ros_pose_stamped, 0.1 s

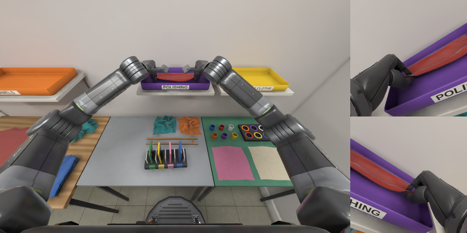R 638 -108 393, 45 11 -89, 89 0 45, 0, tips 15 39 125, 16 53 126, 7 45 63, -10 42 56, -22 41 51. L 638 103 394, 45 -11 -89, -89 -1 -45, 0, tips 15 -37 125, 17 -52 126, 7 -45 63, -10 -43 56, -22 -42 51. Base. Head 0 47. Camera 73 0 704, 68 0 -73, 0 -100 0
right_pose: {position: {x: 0.6382, y: -0.1077, z: 0.3926}, orientation: {x: 0.677, y: 0.697, z: 0.200, w: 0.127}}
right_gripper: {position: 0.0000}
right_thumb: {thumb_x: 0.0150, thumb_y: 0.0391, thumb_z: 0.1249}
right_index: {index_x: 0.0164, index_y: 0.0532, index_z: 0.1261}
right_middle: {middle_x: 0.0067, middle_y: 0.0448, middle_z: 0.0625}
right_ring: {ring_x: -0.0104, ring_y: 0.0425, ring_z: 0.0560}
right_little: {little_x: -0.0216, little_y: 0.0415, little_z: 0.0513}
left_pose: {position: {x: 0.6381, y: 0.1035, z: 0.3937}, orientation: {x: -0.680, y: 0.693, z: -0.202, w: 0.128}}
left_gripper: {position: 0.0000}
left_thumb: {thumb_x: 0.0155, thumb_y: -0.0368, thumb_z: 0.1251}
left_index: {index_x: 0.0168, index_y: -0.0519, index_z: 0.1257}
left_middle: {middle_x: 0.0066, middle_y: -0.0450, middle_z: 0.0626}
left_ring: {ring_x: -0.0097, ring_y: -0.0429, ring_z: 0.0559}
left_little: {little_x: -0.0219, little_y: -0.0420, little_z: 0.0509}
base: {forward: 0.0000, left: 0.0000, turn_left: 0.000}
head: {pan: -0.001, tilt: 0.822}

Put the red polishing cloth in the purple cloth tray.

right_pose: {position: {x: 0.6380, y: -0.1076, z: 0.3954}, orientation: {x: 0.677, y: 0.697, z: 0.199, w: 0.127}}
right_thumb: {thumb_x: 0.0154, thumb_y: 0.0375, thumb_z: 0.1234}
right_index: {index_x: 0.0163, index_y: 0.0552, index_z: 0.1246}
right_middle: {middle_x: 0.0067, middle_y: 0.0433, middle_z: 0.0691}
right_ring: {ring_x: -0.0104, ring_y: 0.0410, ring_z: 0.0596}
right_little: {little_x: -0.0216, little_y: 0.0410, little_z: 0.0538}
left_pose: {position: {x: 0.6380, y: 0.1035, z: 0.3960}, orientation: {x: -0.680, y: 0.694, z: -0.201, w: 0.128}}
left_thumb: {thumb_x: 0.0154, thumb_y: -0.0367, thumb_z: 0.1231}
left_index: {index_x: 0.0163, index_y: -0.0558, index_z: 0.1247}
left_middle: {middle_x: 0.0066, middle_y: -0.0440, middle_z: 0.0697}
left_ring: {ring_x: -0.0098, ring_y: -0.0409, ring_z: 0.0600}
left_little: {little_x: -0.0219, little_y: -0.0410, little_z: 0.0534}
